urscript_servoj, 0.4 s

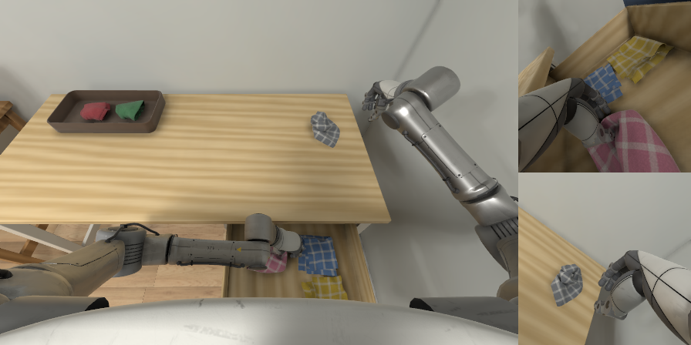R joints 25 48 -21 112 28 -73 39, 681 -356 1043, 17 0 -98, 98 0 17, 28, tips 15 29 134, 25 73 136, 7 73 135, -11 73 131. L joints 27 20 -87 100 27 -47 1, 325 -97 706, 0 5 -100, -1 100 5, 30, tips 15 -28 134, 25 -74 135, 6 -73 136, -11 -74 132. Torso joints 833. Base. Head 0 56. Camera 126 -2 1520, 56 0 -83, 0 -100 0
servoj([0.4352, 0.8302, -0.3601, 1.9513, 0.4896, -1.2701, 0.6744]) # right
rq_move(186) # right
set_thumb([0.015, 0.029, 0.134]) # right
set_index([0.025, 0.073, 0.136]) # right
set_middle([0.007, 0.073, 0.135]) # right
set_ring([-0.011, 0.073, 0.131]) # right
servoj([0.4782, 0.3422, -1.5101, 1.7401, 0.4642, -0.8137, 0.0209]) # left
rq_move(182) # left
set_thumb([0.015, -0.028, 0.134]) # left
set_index([0.025, -0.074, 0.135]) # left
set_middle([0.006, -0.073, 0.136]) # left
set_ring([-0.011, -0.074, 0.132]) # left
set_torso([0.833])
set_base([0.000, 0.000, 0.0000])
set_head([0.0013, 0.9759])

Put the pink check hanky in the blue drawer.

rq_move(187) # right
servoj([0.4812, 0.3178, -1.5075, 1.7299, 0.4631, -0.8201, 0.0267]) # left
set_thumb([0.015, -0.027, 0.134]) # left
set_middle([0.006, -0.074, 0.136]) # left
set_ring([-0.011, -0.075, 0.132]) # left
set_base([0.000, 0.000, -0.0003])
